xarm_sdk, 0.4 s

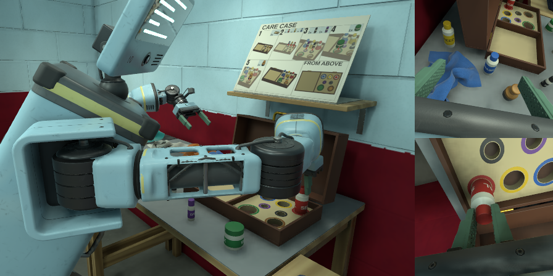R 664 -78 106, 24 11 -96, -39 92 1, 23. L 500 454 204, 40 -73 -55, -88 -47 -1, 110. Base. Camera 104 -770 477, 33 91 -25, 94 -33 3
right.set_servo_cartesian([664.2, -77.6, 106.5, 179.6, 15.5, -157.4])
right.set_gripper_position(175)
left.set_servo_cartesian([500.2, 454.0, 204.3, -178.6, -56.8, -63.0])
left.set_gripper_position(850)
base.move(0.0, 0.0, 0.0)

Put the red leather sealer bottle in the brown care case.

right.set_servo_cartesian([664.3, -77.5, 93.0, 179.5, 15.3, -157.4])
right.set_gripper_position(123)
left.set_servo_cartesian([500.8, 453.9, 203.9, -178.7, -56.8, -62.9])
base.move(0.0, -0.1, 0.0)
